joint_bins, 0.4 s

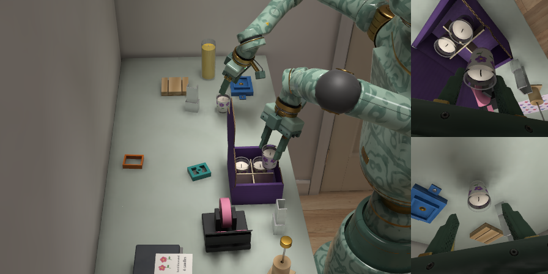R joints 108 58 -117 108 -135 83 -112, 515 -349 115, 28 -20 -94, 60 80 1, 70. L joints 123 3 -121 108 115 -82 157, 437 25 159, 29 19 -94, -56 83 -1, 47. Torso joints 323. Base. Camera 686 1130 1170, -5 -76 -65, -100 6 0

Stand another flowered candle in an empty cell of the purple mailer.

115 125 128 117 126 115 131 161 115 128 121 120 114 133 124 98 128 128 128 128
